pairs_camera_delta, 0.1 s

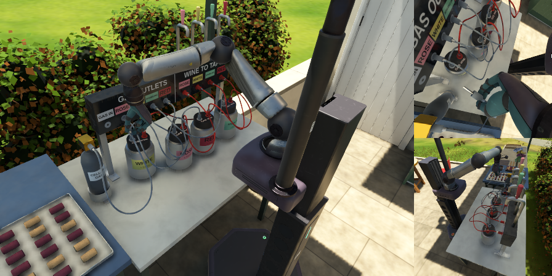R -281 -28 1024, -55 76 34, 69 18 70, 10, tips 16 35 124, 23 62 125, 8 57 125, -10 43 56, -22 42 51. Base. Camera 993, 5 -78 -62

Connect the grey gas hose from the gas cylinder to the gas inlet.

position x=-46 y=+2 z=+45 rotation rx=+1.1 ry=-8.8 rz=-6.5 grip=-10 thumb thumb_x=+3 thumb_y=+26 thumb_z=-11 index index_x=-2 index_y=-13 index_z=-4 middle middle_x=-2 middle_y=-13 middle_z=-6 ring ring_x=+0 ring_y=+0 ring_z=+0 little little_x=+1 little_y=+0 little_z=+1 | base forward=+0 left=+0 turn_left=+0.0
